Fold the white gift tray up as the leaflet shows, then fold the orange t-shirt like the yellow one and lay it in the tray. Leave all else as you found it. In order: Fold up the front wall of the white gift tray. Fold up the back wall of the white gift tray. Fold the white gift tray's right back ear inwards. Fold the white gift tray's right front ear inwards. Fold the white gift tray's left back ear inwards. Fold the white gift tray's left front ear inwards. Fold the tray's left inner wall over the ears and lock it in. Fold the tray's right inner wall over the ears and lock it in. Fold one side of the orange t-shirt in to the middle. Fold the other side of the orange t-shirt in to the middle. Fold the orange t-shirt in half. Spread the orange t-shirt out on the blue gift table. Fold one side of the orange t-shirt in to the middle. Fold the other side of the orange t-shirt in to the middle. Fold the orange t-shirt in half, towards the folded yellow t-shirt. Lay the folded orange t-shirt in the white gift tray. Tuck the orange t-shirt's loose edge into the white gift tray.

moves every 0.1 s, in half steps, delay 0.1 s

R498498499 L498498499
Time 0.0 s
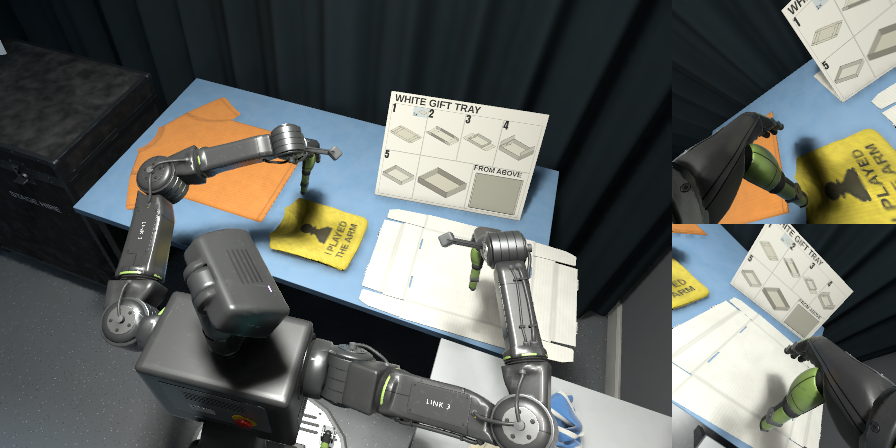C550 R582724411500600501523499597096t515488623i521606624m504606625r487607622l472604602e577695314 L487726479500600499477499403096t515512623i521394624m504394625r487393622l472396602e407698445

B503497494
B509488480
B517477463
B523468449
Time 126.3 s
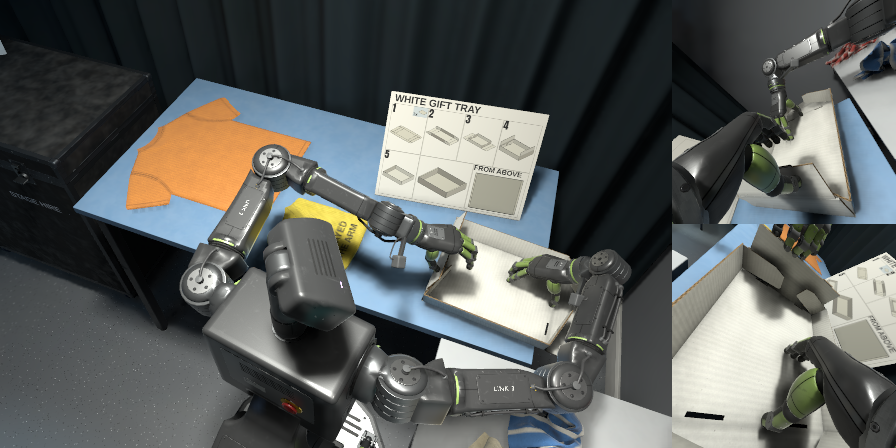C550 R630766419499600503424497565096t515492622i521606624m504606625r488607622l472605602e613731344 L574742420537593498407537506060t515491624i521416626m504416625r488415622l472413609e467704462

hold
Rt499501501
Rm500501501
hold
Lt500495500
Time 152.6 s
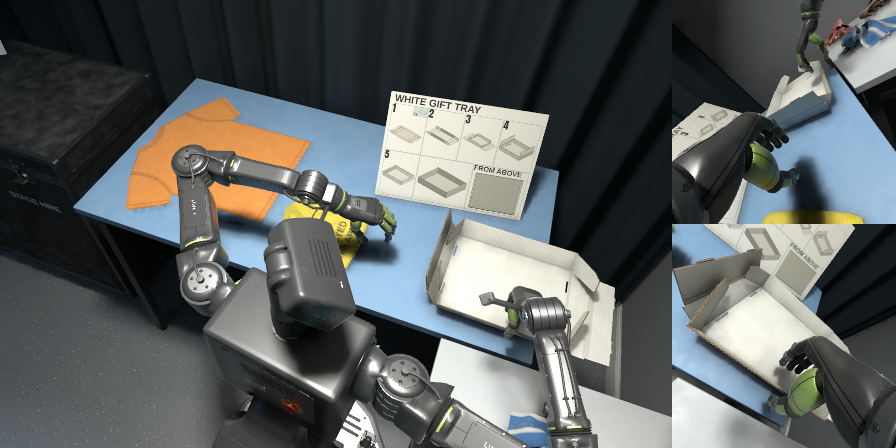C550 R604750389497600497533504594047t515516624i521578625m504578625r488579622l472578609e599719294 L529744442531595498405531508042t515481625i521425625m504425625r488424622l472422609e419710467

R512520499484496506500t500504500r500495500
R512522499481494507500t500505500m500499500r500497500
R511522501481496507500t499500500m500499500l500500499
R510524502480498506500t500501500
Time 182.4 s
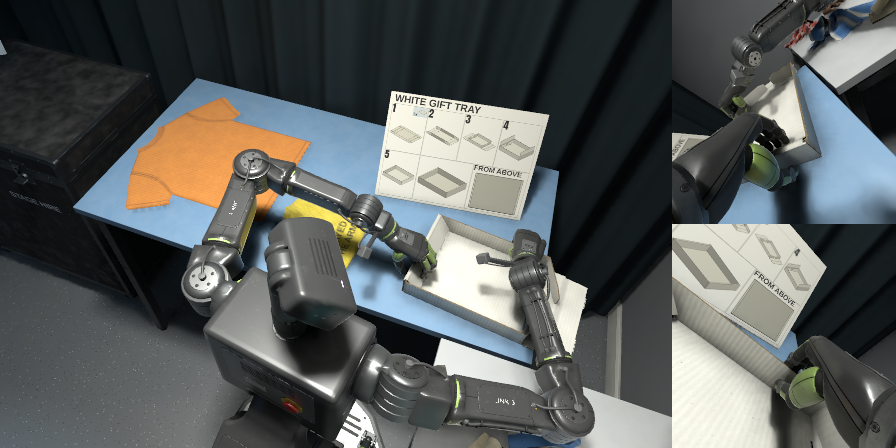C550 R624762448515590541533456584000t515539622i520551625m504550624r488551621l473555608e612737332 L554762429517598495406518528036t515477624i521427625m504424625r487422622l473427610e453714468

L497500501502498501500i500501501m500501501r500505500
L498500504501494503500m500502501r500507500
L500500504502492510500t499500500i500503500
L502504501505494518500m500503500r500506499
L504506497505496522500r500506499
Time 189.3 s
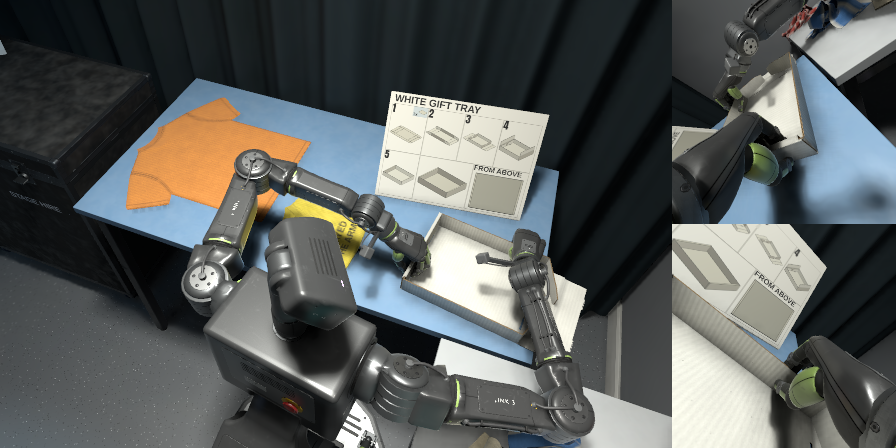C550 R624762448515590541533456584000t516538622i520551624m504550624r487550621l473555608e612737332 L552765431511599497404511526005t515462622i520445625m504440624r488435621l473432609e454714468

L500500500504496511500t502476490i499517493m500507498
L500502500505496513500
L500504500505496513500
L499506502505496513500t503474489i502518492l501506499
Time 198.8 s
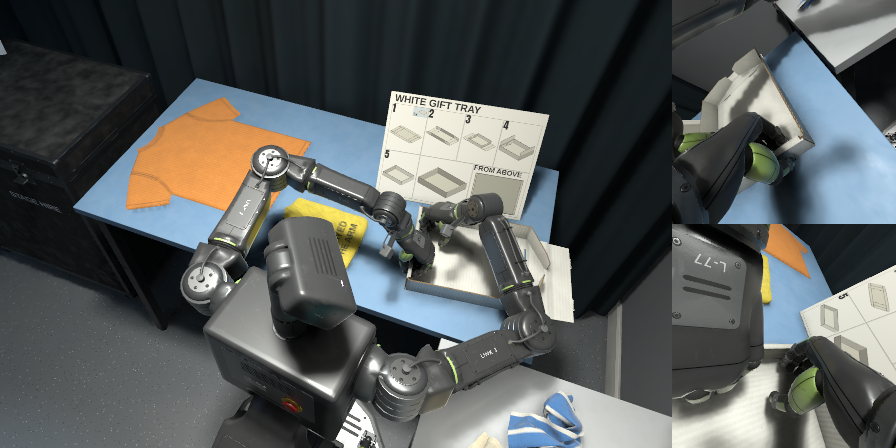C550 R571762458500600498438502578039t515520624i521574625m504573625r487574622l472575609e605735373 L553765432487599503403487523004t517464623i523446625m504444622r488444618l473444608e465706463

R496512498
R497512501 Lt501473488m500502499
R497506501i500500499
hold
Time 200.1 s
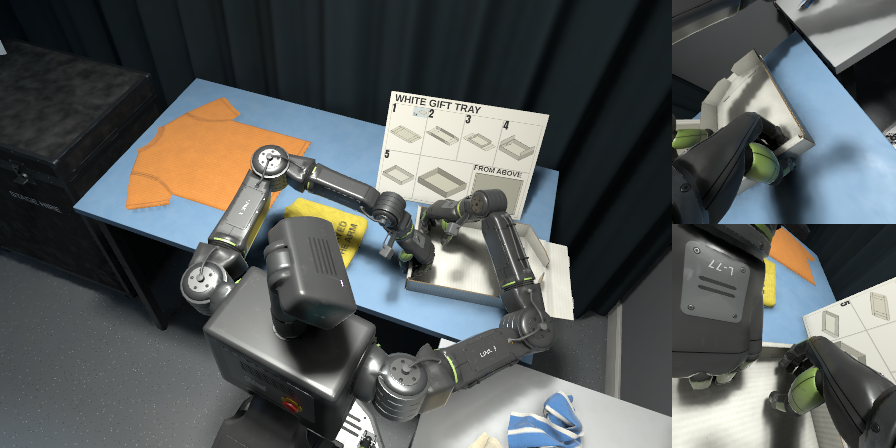C550 R572758458501600498430502571038t515520624i521574626m504573625r487574622l472575609e605734374 L553765432487599503403487522004t517464623i523446625m505445623r488444619l473444609e465706463

R488468503499478497500
R479476503497478496500 Lt499473488i496520490r500500501
R478482505497482496500
R483490503497488496500
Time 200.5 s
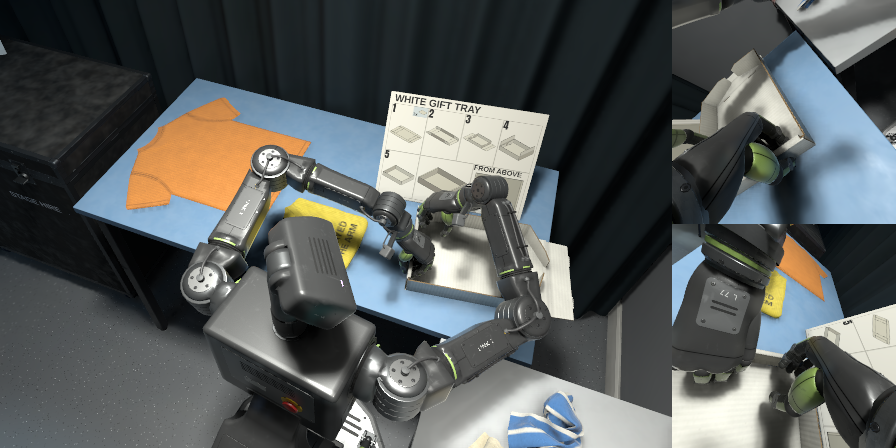C550 R569752458503600498419504559038t515520624i521573625m504573625r487574622l472575609e602731379 L553765432487599503403487522004t517464623i523446625m505445623r488444620l473444609e465706463

hold
R496498498 Lm500502499r500502500
R498498499
hold
Ri500501500 Lt498473488r500503499
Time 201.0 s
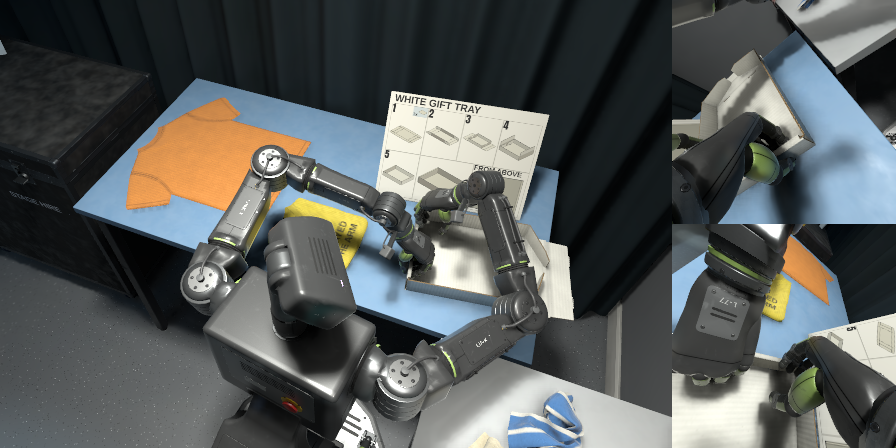C550 R568751459504600497417505556038t515520624i521573625m504573625r487574622l472575609e601729382 L553765432487599504403487522004t517464623i523446625m505445623r488445621l473444609e465706463

Rt499494501i500509500m500504500
Rt498475501i500526498m500517500r500510500l500505500
Rt499459493i500543489m500535495r500526498l499516497
Rt500457485i500541485m500548485r500544489l496536486
Rt499468482i500530484m500536486r500542485l496538481
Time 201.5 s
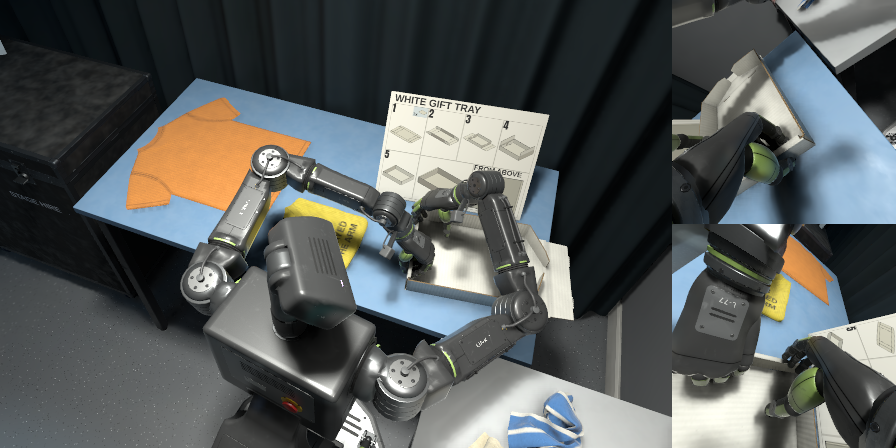C550 R568751459504600497418505556084t514496625i521600623m504591625r487586622l472582609e601729382 L553765432487599504403487522004t517464623i523446625m505445623r488445620l473444609e465706463

Rt501483488l499527483
Rt501493494i500506496m500508495r500512493l502511491 Li496520489r501504498
Rt501498497r500506496l501506493
Rm500503498l500505494
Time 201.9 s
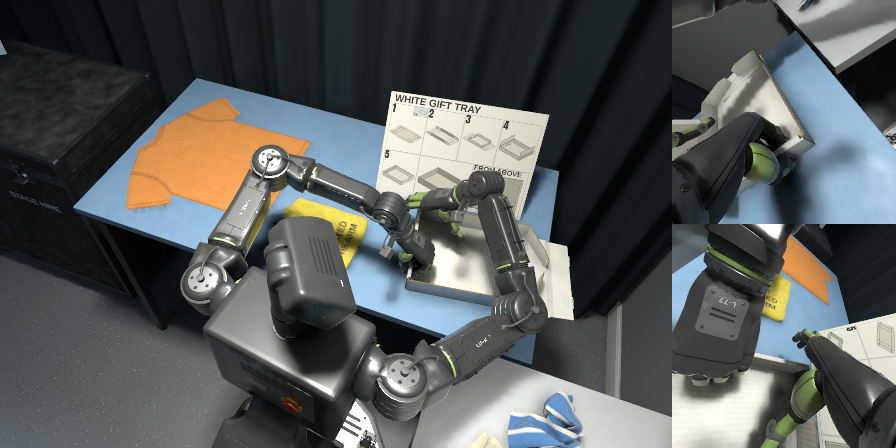C550 R568751459504600497417505556096t515465608i521629607m504627610r487627607l470620589e601729382 L553765432487599503403487522004t517464623i523446625m505445623r488445620l473444609e465706463

R498504499l499504495
R498510499
R498520499 Lt497474489m500501500r500503499
R498528499
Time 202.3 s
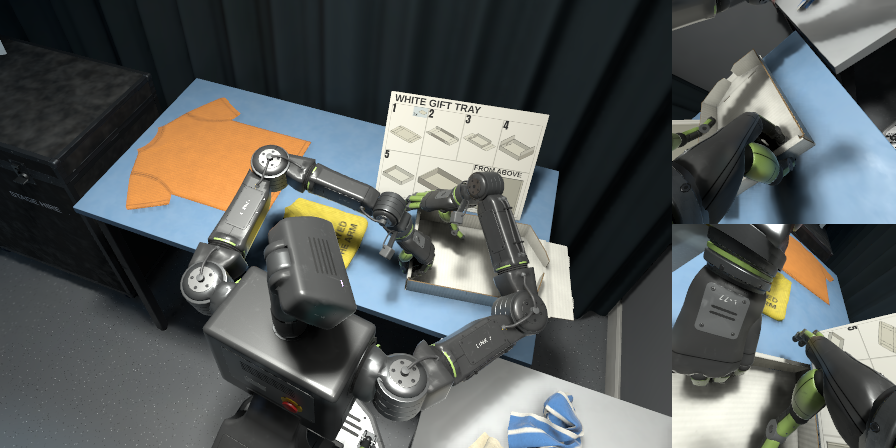C550 R568753459504600497418505556096t515464606i521630607m504630608r487631605l469625584e601730382 L553765431487599504403487522004t517464623i523446624m505445623r488446620l473444609e465706463

R496532498
R496532498
R498532499
R498532499
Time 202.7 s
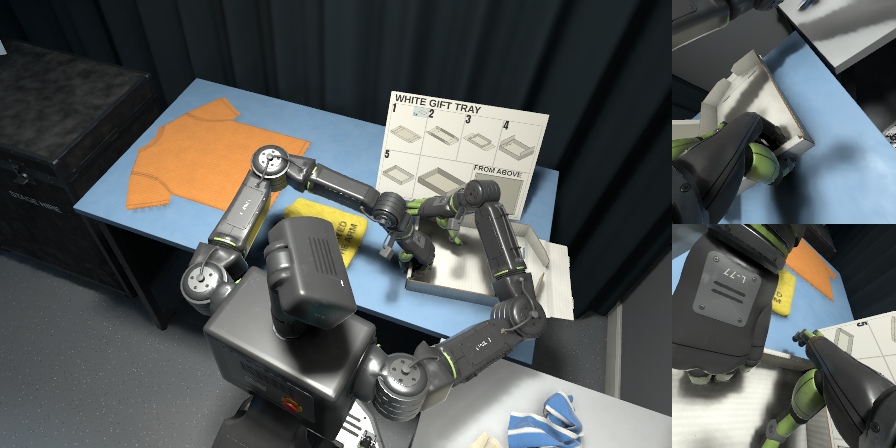C550 R568760459504600497418505556096t515464606i521630607m504630608r487631605l470624584e601734380 L553765431487599503403487522004t516464623i523446624m505444623r488446620l473444609e465706463

R498522499
R498512499
R498504499
Lt497473488i497520490r500504498
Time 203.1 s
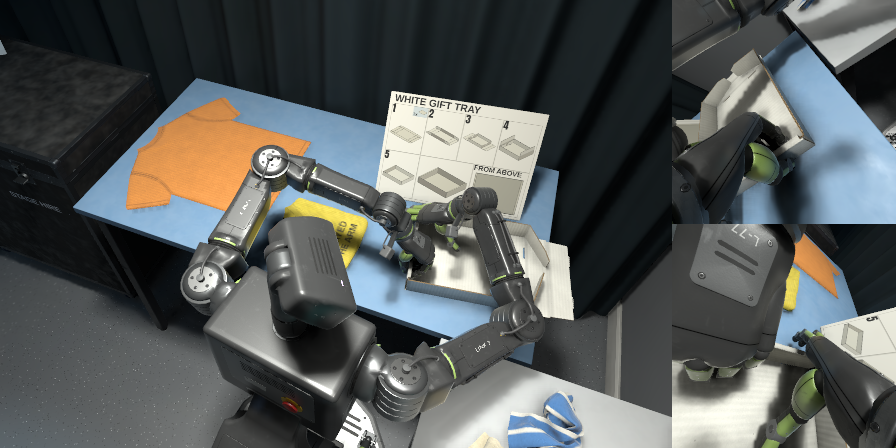C550 R568765459504600497418505556096t515464606i521630607m504630608r487631605l470625584e601737380 L553765431487599503403487522004t516464623i523446624m505444623r488446620l473444609e465706463

hold
hold
R498500499l500501499
R498506499
R498510499
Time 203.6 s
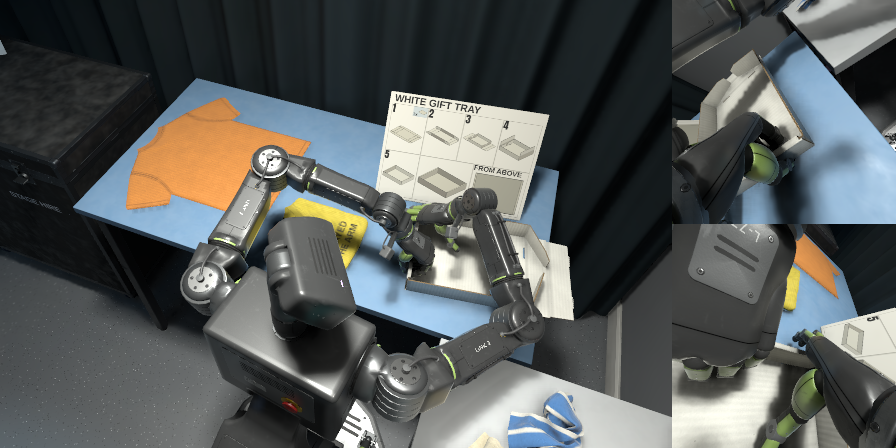C550 R568765459504600497418505556096t515464606i521630607m504630608r487631605l469625583e601737379 L553765431487599503403487523004t515464623i520446624m505444623r488446620l473444609e465706463

R498512499
R500514500
R501516498
R501520498
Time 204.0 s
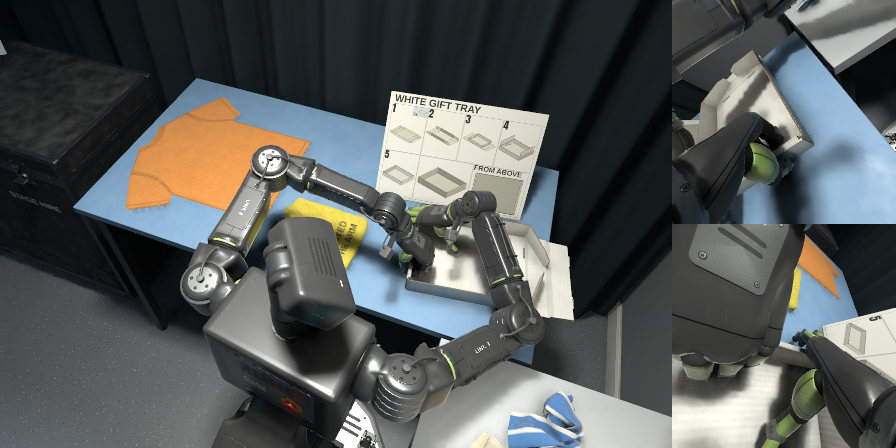C550 R568767459504600499417504556096t515464606i521630607m504630608r487631605l469627580e601738379 L553765431487599503403487523004t515464623i520446624m505444623r488446620l473444609e465706463

R501522498l501497504
R502522496
R504524497
R504524497l501497504
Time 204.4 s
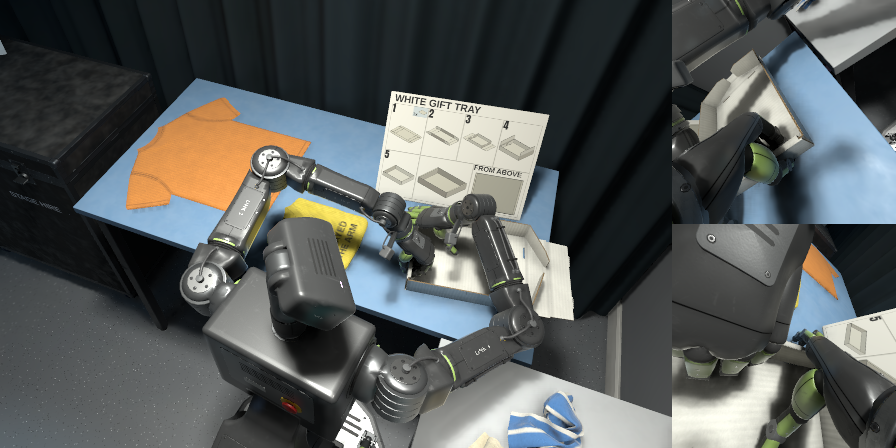C550 R567769459504600501417503556096t515464606i521630607m504630608r487631605l468628579e602739378 L553765431487599504403487523004t515464623i520446624m505444623r488446620l473444609e465706463

R502526496l501496506
R502528496l501495507
R504528495l502494509 Lr501505498
R504528495
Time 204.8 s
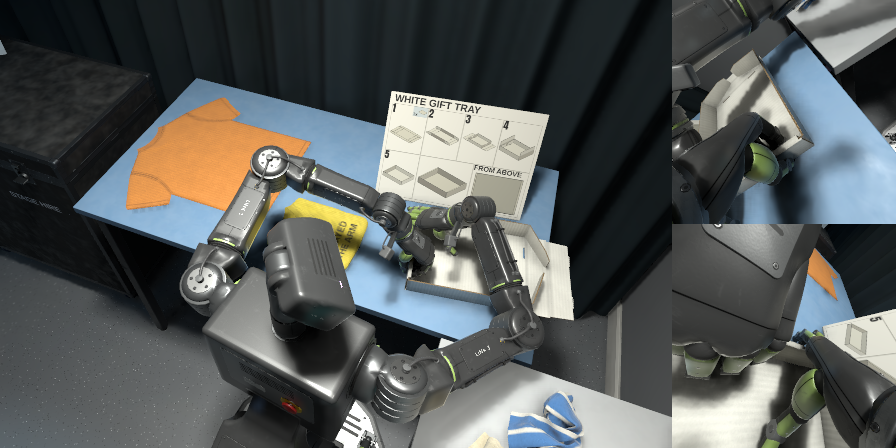C550 R567770459503600502417501556096t515464606i521630607m504630608r487631605l468629577e602740377 L553765431488599504403487523004t514464623i520446624m505444623r488446620l473444609e465707463

R504530495l502493510
R504532495l502492512
Rl502491512
Rl502490513
hold
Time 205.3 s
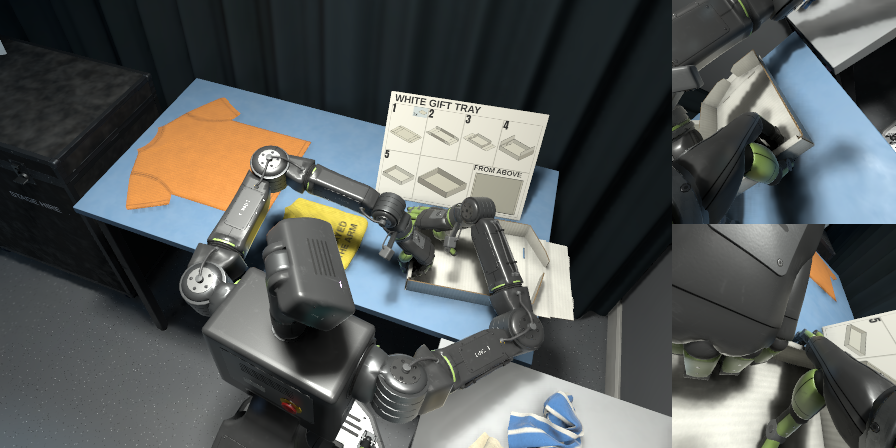C550 R567770460503600504417500556096t515464606i521630607m504630608r487631605l469628579e602741377 L553765431488599504403487523004t514464623i520445624m505444623r488446620l473444609e465707463

Rl502490512
Lt499480492i500516493m500501500r501504498
Rl502489513 L498506499t499493498i500505498r500501499
Rl501490512 L498504499t500501500i499499500m500499500r500499500l500499500
L496502498t499503500i498497500m500497500r500497500l500496500
Rl502488513 Lt500505500i499496500m500495500r500495500l500495500
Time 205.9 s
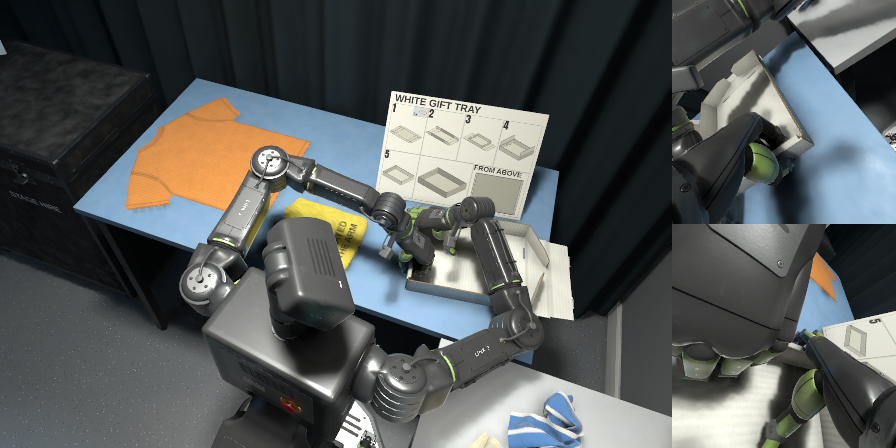C550 R567770460503600504417501555096t515464606i521630607m504630608r487631605l469626582e602741377 L553765431487599504403487523006t515465623i521444625m505444624r488445620l473444609e465707463

L500500500t500504500
Rl501488513 Ll500498500
Lm500501500
R509532491 Lm500501500
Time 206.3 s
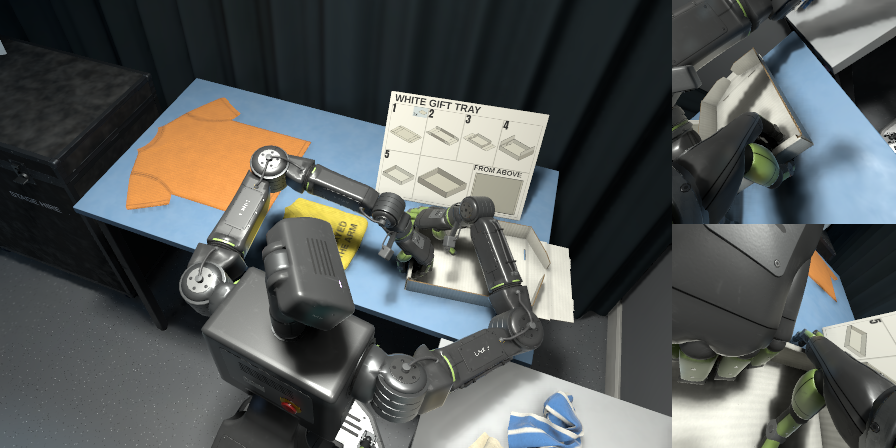C550 R567770460503600504417501555096t515464606i521630607m504630608r487631605l470623586e602741377 L552765431487599503404487523015t515469623i520440625m505439624r488440620l473439609e465707463

Rl500492508
Rl500493507
Rl500494506
Rl499495505
Rl499496505
Rl499496505
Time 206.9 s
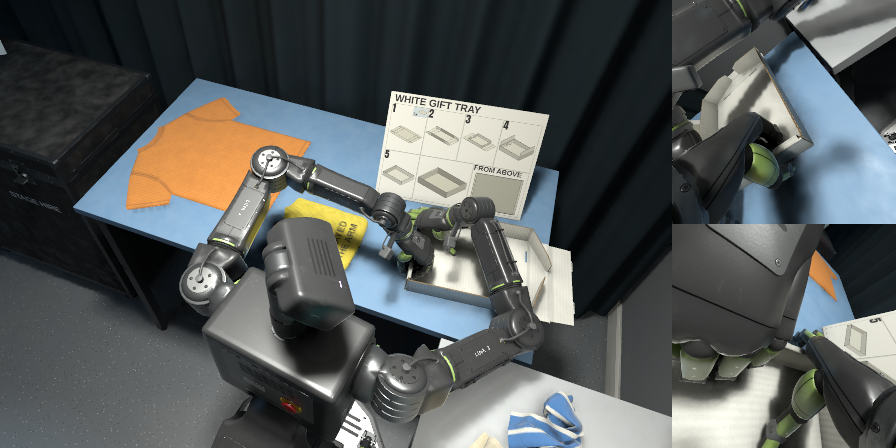C550 R567770459504600504417501556096t515464606i521630607m504630608r487631605l470622587e602741377 L552765431487599503404487523015t515470623i520440625m505440624r488440620l473439609e465707463

Rl500495505 Lt500506500i500492500m500494500r500492501l500490500
R508528493l500494507 Lt500508500i500490500m500491501r500490501l500490501
R508522493l500494507 Lt500507501m500491502r500491501l500490500
R509514491 L500498500i501496500
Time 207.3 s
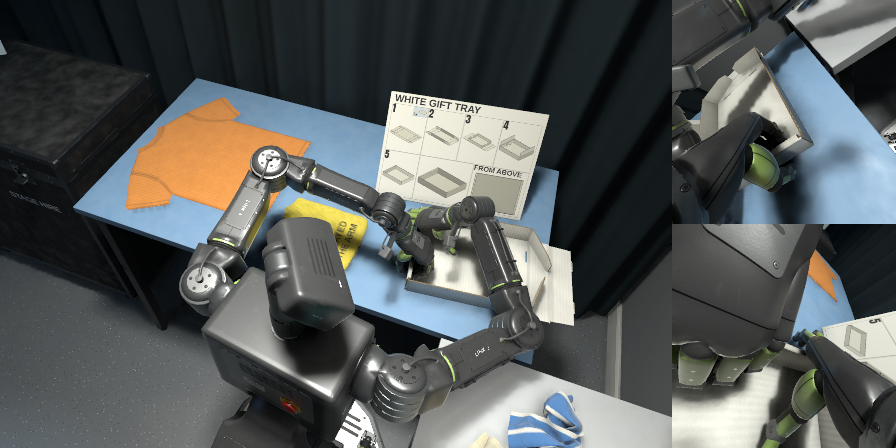C550 R567769460504600503417501555096t515464606i521630607m504630608r487631605l470624585e602741377 L552765431487599503404487523028t515476623i520432625m505433624r488432621l473430609e465707463

R508506493 Lr500498500
R505494494l500495505 Li500499500m499499500
R500478496 L496496498
R497476496l500501499 L494494499
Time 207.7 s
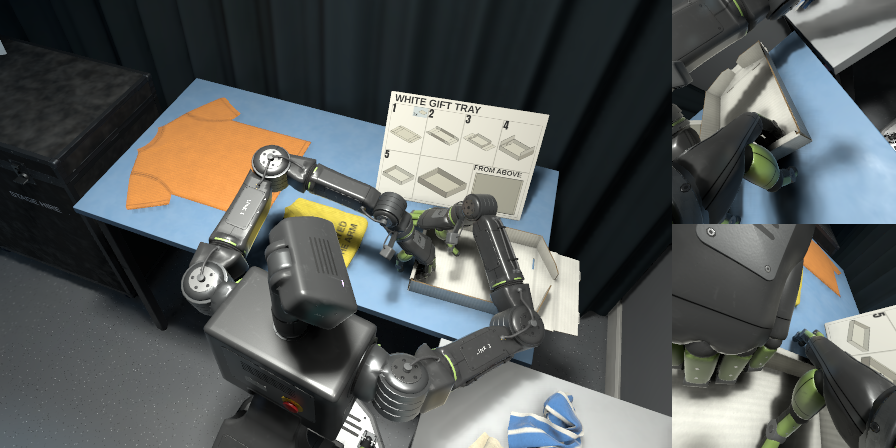C550 R569769458504600498417505556096t515464606i521630607m504631608r487631605l470617592e602740378 L553765431487599503404486523034t514478624i521429625m504429625r488429621l473426609e465706463

R497480496l500506493
R498488495l500507492 L494498499
R501494494 L494498499
R504496486 L489498499
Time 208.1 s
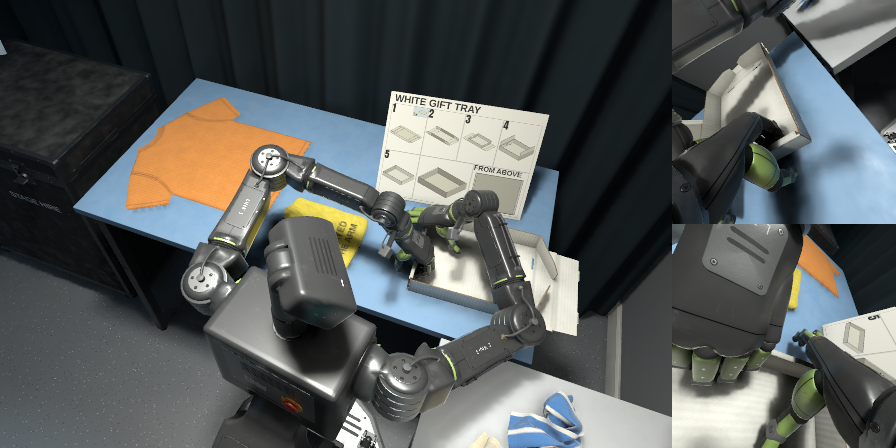C550 R569766457504600497418505556096t515464606i521630607m504631608r487631605l471620589e602738378 L552765431487599503404486523034t514478624i521429625m504429625r488428621l473426609e465706464

R509498480l499503496 L482498500
R512498475 L476498500
R513498473l499503496 L473496501
R515498474l499503496 L475496502
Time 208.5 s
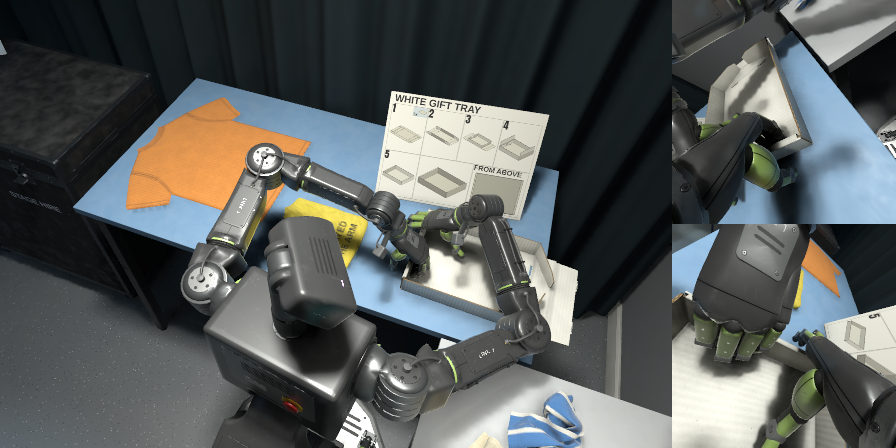C550 R571766453504600497418505556096t515464606i521630607m504631608r487631605l471621588e604738375 L548764431487599503404487523034t514478624i521429625m504429625r488428621l473426609e462706464

R514498475l499504496 L478498501
R509498480l499504495 L483498499
R504496486l499504495 L488496501
R500486496498502499500l499502498 L493484501
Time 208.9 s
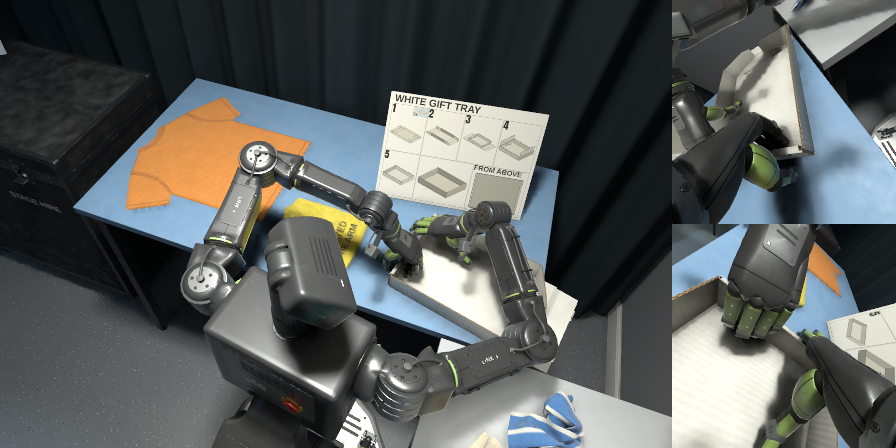C550 R574766448504600497418505556096t515464606i521630607m504631608r487631605l469625583e606738370 L544764431487599503404487523034t514478624i521429625m504429625r488428621l473426609e458705466

R497472501496502500500 L496470500499498497500l499501501
R497458501496504500500l500499501 L498454499499496493500
R495448502496506500500 L496444498498496490500
R495448502496508500500 L496446498497496492500
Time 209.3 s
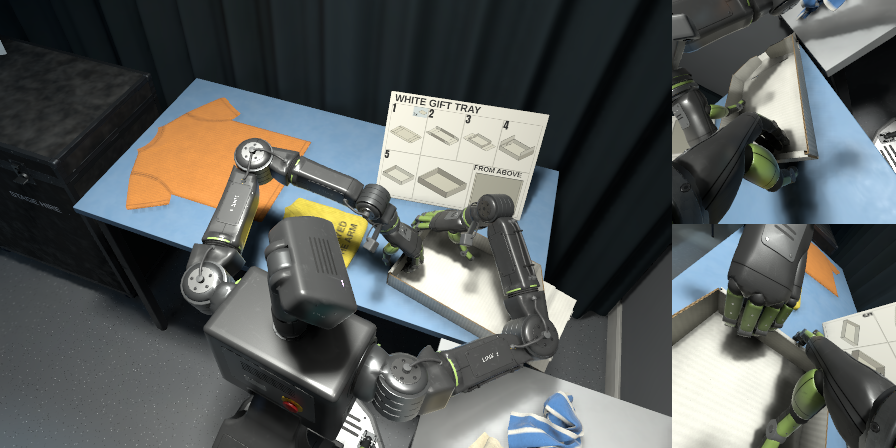C550 R574759448504600494419507558096t515464606i521630607m504631608r487631605l469625583e606736371 L544757431490599502403490521034t514478624i521429625m504429625r488428621l472426610e456703466

R496456503496510500500 L498454499499496493500
R497472501496510500500 L500470500500496496500
R501486498498510499500 L500486500499496497500
R506494496500512500500 L503494499499496497500
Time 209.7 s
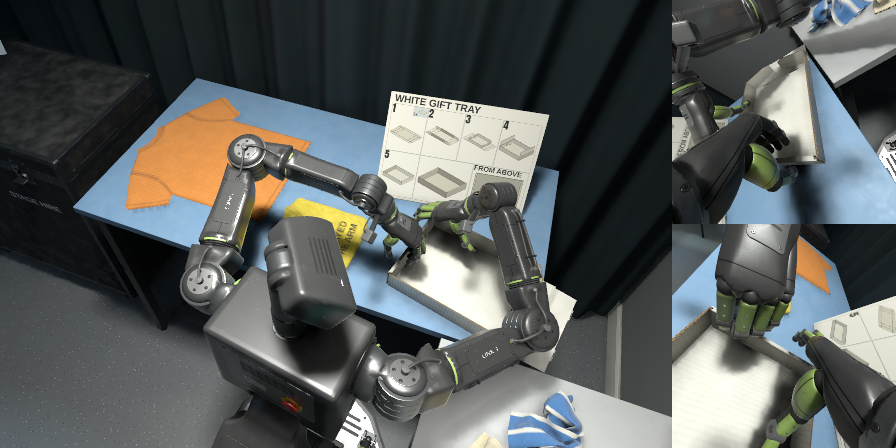C550 R574751449503600491423508564096t515464606i521630607m504631608r487631605l469625583e605731373 L544749431494600501402494519034t514478624i521429625m504429625r488428621l472426610e453700465

R510498493500512500500e508494482 L505498498499496497500
R515498492500514500500 L507498499499496497500
R522496490502514501500 L507498499499496497500
R528498487502516501500 L510500498501496498500
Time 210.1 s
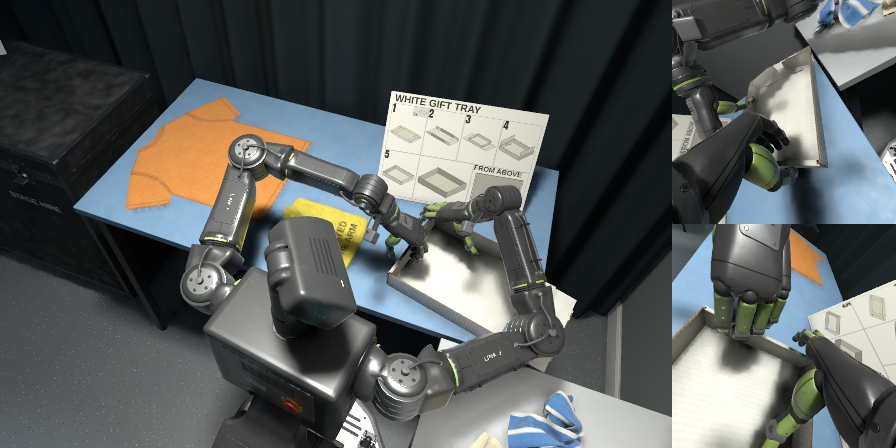C550 R577751447502600491430508571096t515464606i521630607m504631608r487631605l469625583e607730370 L546749431496600500401496516034t514478624i521429625m504429625r488428621l472426610e454700465

R534500485499518502500 L513500500501496498500
R539498483499518502500 L514498498
R545498484502520501500 L516498499499496497500e513496495
R549498481502522501500 L518498500e514492493
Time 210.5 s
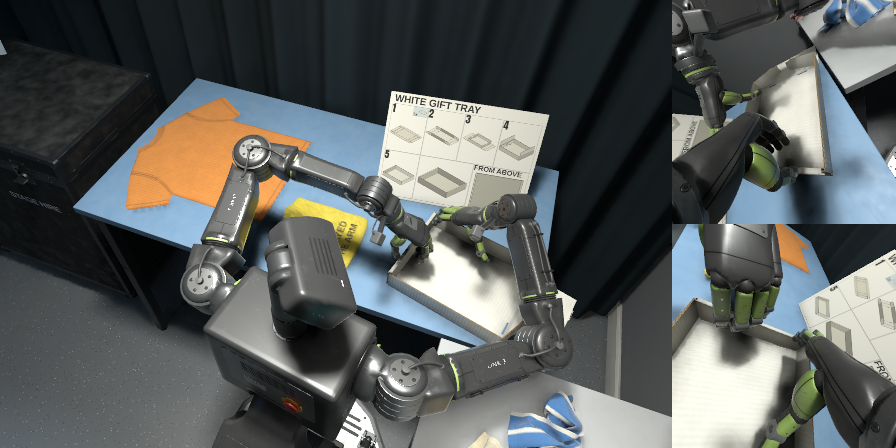C550 R585751444499600491440507580096t515464606i521630607m504631608r487631605l469625583e609731364 L550749431497600500401497513034t514478624i521429625m504429625r488428621l472426610e456700464

R555498477501522503500 L521498499501496498500e519496493
R560498475501524503500 L521498499501496498500
R566498473501526503500 L522498499501496498500
R571498471503526504500 L525498498499496497500
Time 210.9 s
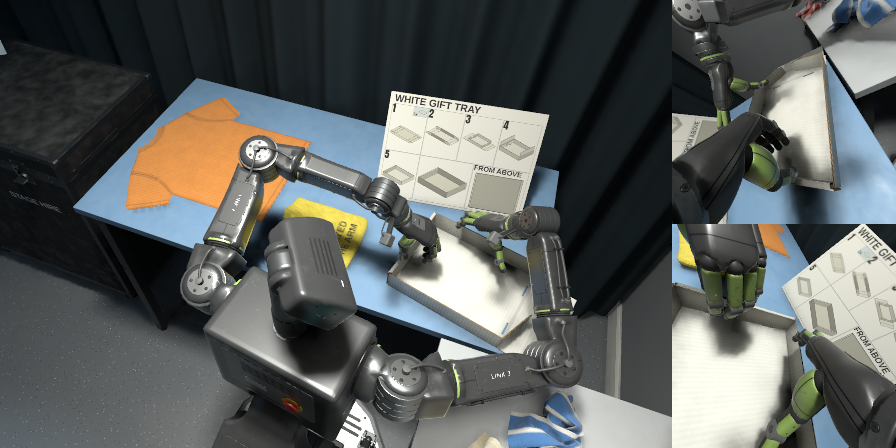C550 R598751439496600492455505589096t515464606i521630607m504631608r487631605l469625583e612731355 L555749431498600500401498510034t514478624i521429625m504429625r488428621l472426610e460699463

R574498469503528504500 L528500498499496497500
R579498468501528503500 L529500498501496498500
R581498468501530503500 L529498498500496500500
R588498464503532504500e502490457 L531498499500496500500
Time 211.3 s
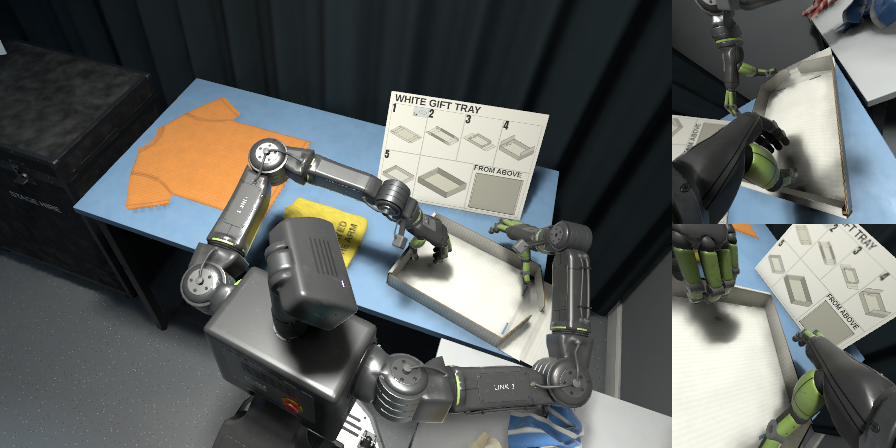C550 R615751433491600495475503597096t515464606i521630607m504631608r487631605l469625583e613731346 L561749431499600500400499507034t514478624i521429625m504429625r488428621l472426610e465699461

R590498463503532504500 L531498499501496498500
R594496460504532502500 L533498500501496498500
R596498461504534502500 L536498499501496498500
R597498462503534504500 L536500499501496498500
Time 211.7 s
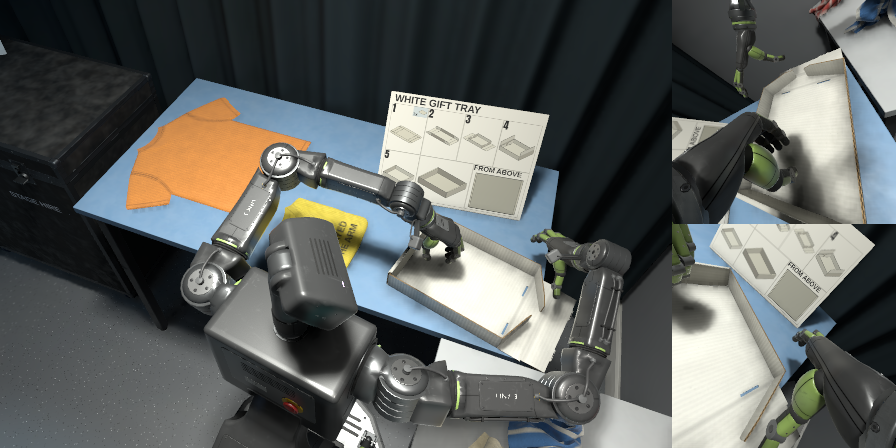C550 R636751425488599500500500600096t515464606i521630607m504631608r487631605l469625583e613729338 L569749431500600500400500504034t514478624i521429625m504429625r488428621l472426610e472700458

R593498462503532504500 L534500498500496500500
R569498471502524501500 L525498498
R544498481500516500500 L513498500501498498500
R517496492500508500500 L504498500
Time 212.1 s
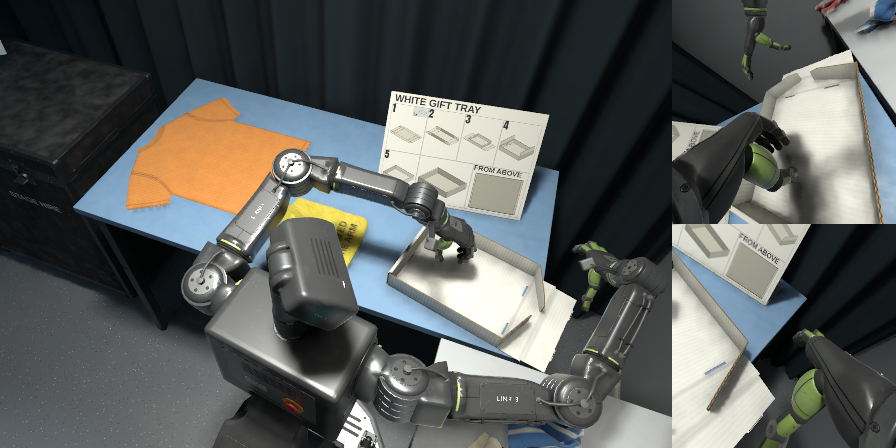C550 R654752418485599505521498598096t515464606i521630607m504631608r487631605l469625583e613729337 L576749431499600500400499502034t514478624i521429625m504429625r488428621l472426610e479701455

hold
hold
hold
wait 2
L496496498
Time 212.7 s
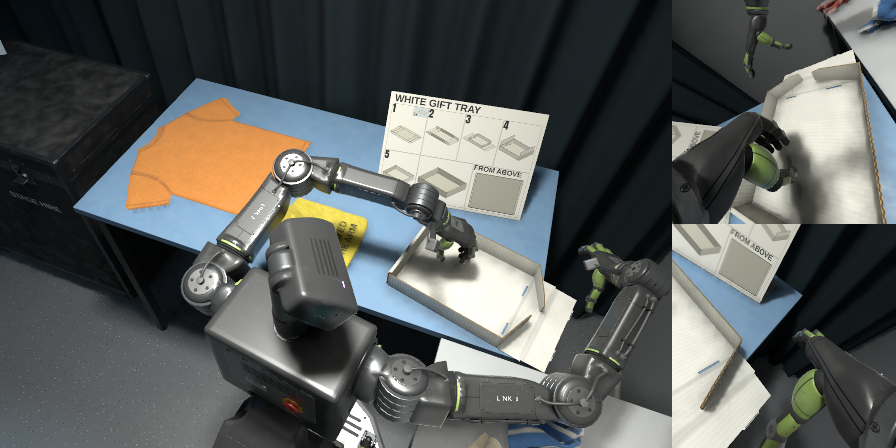C550 R656752417485599505523498597096t515464606i521630607m504631608r487631605l469625583e613728337 L577749431500600500400500501034t514478624i521429625m504429625r488428621l472426610e479701455

L495496497
hold
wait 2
Rt505503503i500501500l500500501
Rt533523511i502505497m500503500r500501499
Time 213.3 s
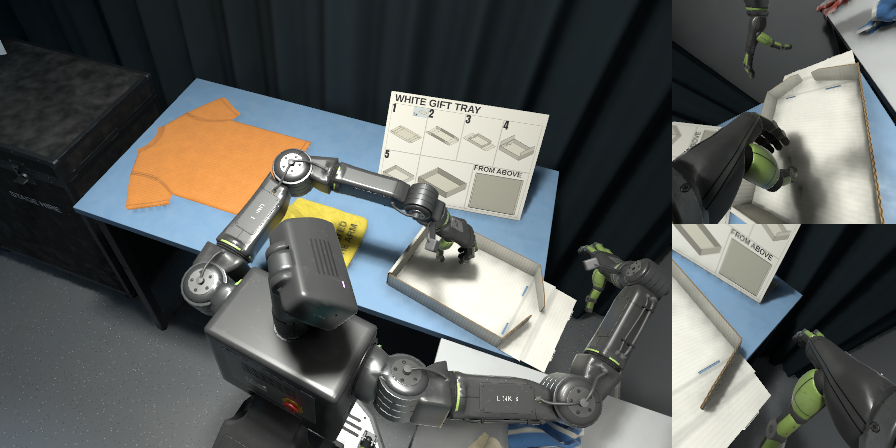C550 R656752417485599505523498597096t515464606i521630607m504631608r487631605l469625583e613728337 L577749431500600500400500501034t514478624i521429625m504429625r488428621l472426610e479701455

Rt559556506i504509494m500510500r499503499l499499501
Rt561587486i505511492m500519496r497509497l496499501
Rt527601465i503506495m500518494r496509497l493499501
Rt486587460i502504496m500508497r497509495l493499501
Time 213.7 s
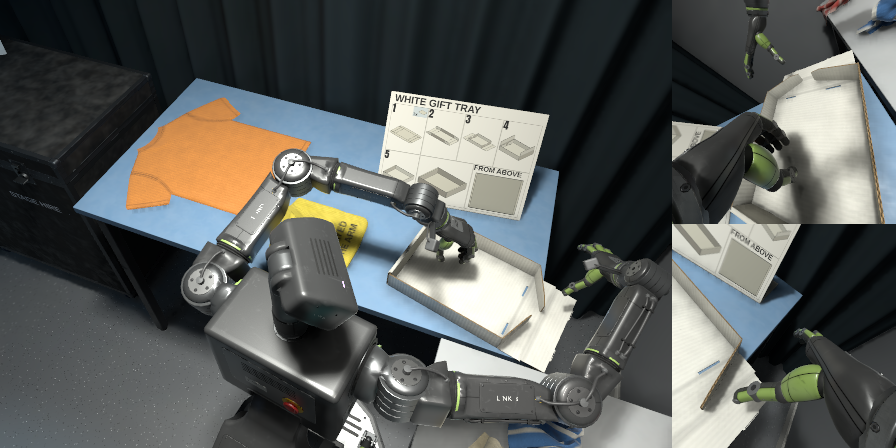C550 R656752417485599505523498597096t575516612i525639601m504643607r486636603l468624584e613728337 L577749431500600500400500501034t514478624i521429625m504429625r488428621l472426610e479701455

Rt472551476m500502499l495499501
Ri500499501m500499501r499502498
Rt492503501i499483512m501490508r500496503l499499501
Rt500497503i497458515m501466516r501479513l501490508
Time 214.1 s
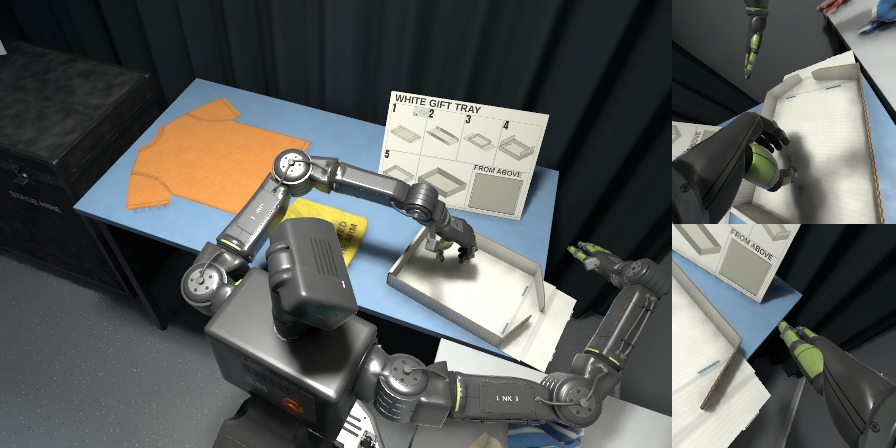C550 R656752417485599505523498597031t563601574i527643598m504652603r483644598l460623585e613728337 L577749431500600500400500501034t514478624i521429625m504429625r488428621l472426610e479701455

Rt503495505i497450506m501447510r503456514l505471514
Rt504496503i498460495m500449500r503450505l507457507
Ri499480494r502463496l506460497
Ri500492497r501481495l503476493
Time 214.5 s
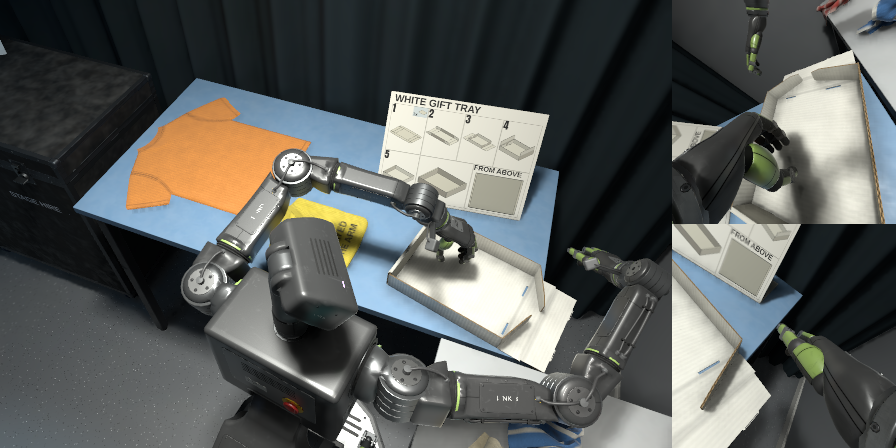C550 R656752417485599505523498597000t563597578i523589609m505598617r486600613l465593599e613728337 L577749431500600500400500501034t514478624i521429625m504429625r488428621l472426610e479701455

Rt500499501i500497498m500495497r501491497
Rr500494498l501497498
R499500497r500497498 L498502499
R498508495501502498500 L498510499
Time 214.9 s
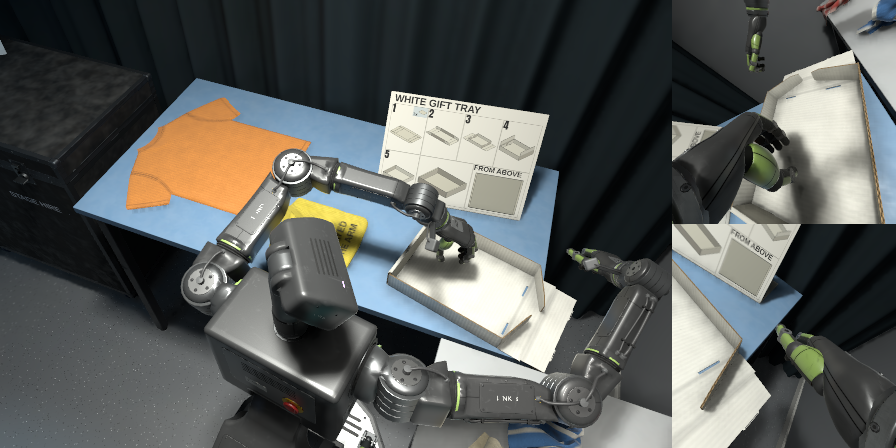C550 R656752417485599505523498597000t564596579i523581605m505585612r487580607l469569592e613728337 L577749431500600500400500501034t514478624i521429625m504429625r488428621l472426610e479701455

R499522488503506495500 L496522498
R499536484503508493500 L496534498
R498544481505508494500 L496538498
R497546483505506494500 L498538499
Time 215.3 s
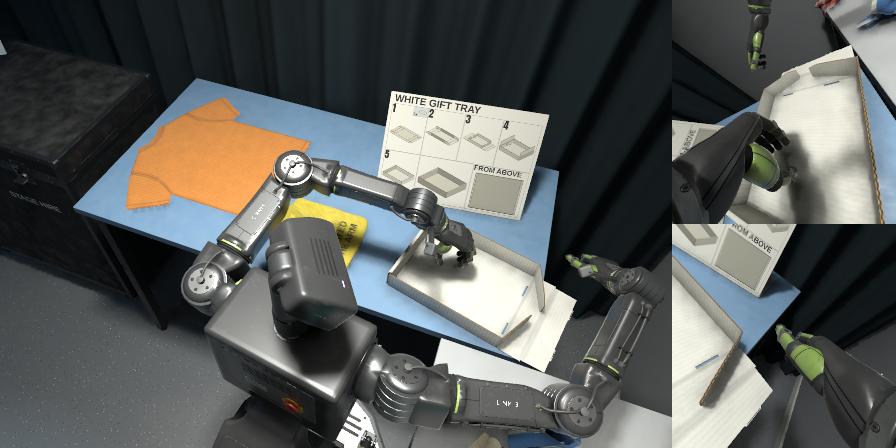C550 R656757415489599507527496596000t564596580i523581605m505585611r487579606l469569591e613730331 L577754431500600500400500501034t514478624i521429625m504429625r488428621l472426610e479703455

R497544488504504495500 L498532499
R497542492 L498524499
R497542496 L496518498
R496542498 L496514498
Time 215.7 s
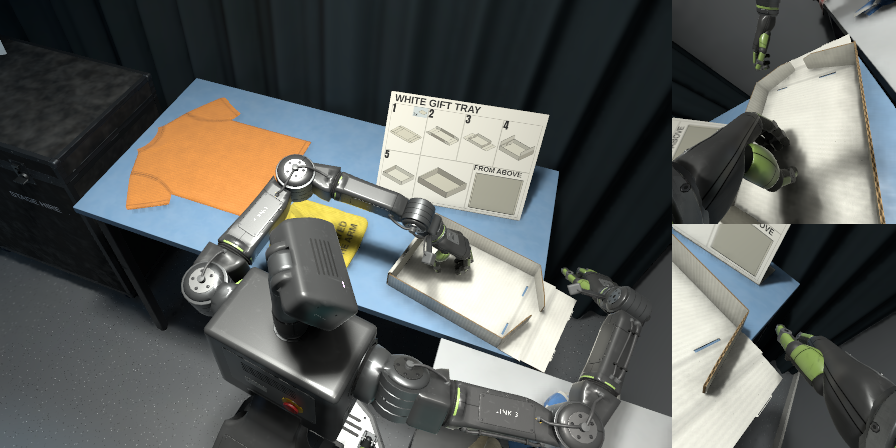C550 R656767413492599510530493595000t564596580i523581605m505585611r487579606l469569591e612732324 L577762431500600500400500501034t514478624i521429625m504429625r488428621l472426610e480706456

R496538498 L498512499e504516502
R496532498 L498510499e503524504
R496522498 L497508501
R495510496 L496510500
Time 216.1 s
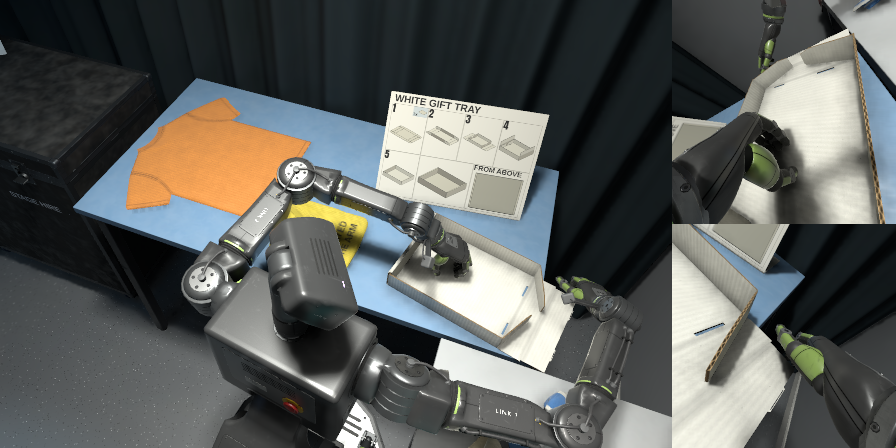C550 R656776413492599510530493595000t564596580i523581605m505585611r487579606l469569591e611734323 L577765431500600500400500501034t514478624i521429625m504429625r488428621l472426610e480710457

R492500489 L498508499
R487496485 L496510498t501500500
R483496481 L496514498
R481498475 L498516499
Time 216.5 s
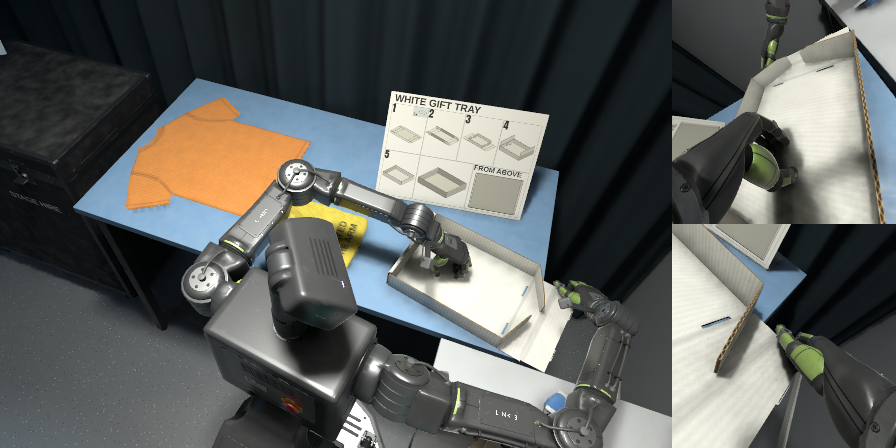C550 R655778411492599510530492595000t564596580i523581605m505585611r487579606l469569591e611733321 L577766431500600500400500501034t514478624i521429625m504429625r488428621l472426610e480711457

R484498477 L498518499
R488500483
R493498492 Lt502499501i501499501
R495498497 L497520501m501499500
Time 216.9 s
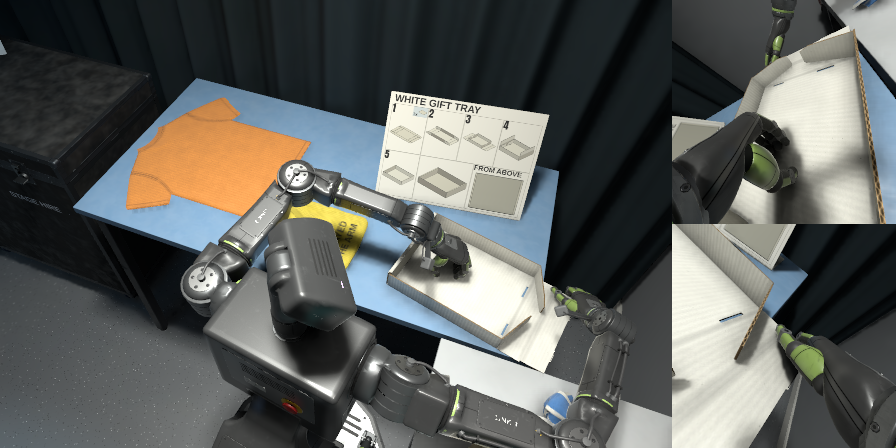C550 R652778406492599510530492595000t564596580i523582605m505585611r487579606l469569591e609730315 L577766430500600500400500501034t514479624i521430625m504429625r488428621l472426610e481711457

Ri501498500
L496520500t502498500
Ri501497501 Li500498500
Lt502498500i500497500m499500500
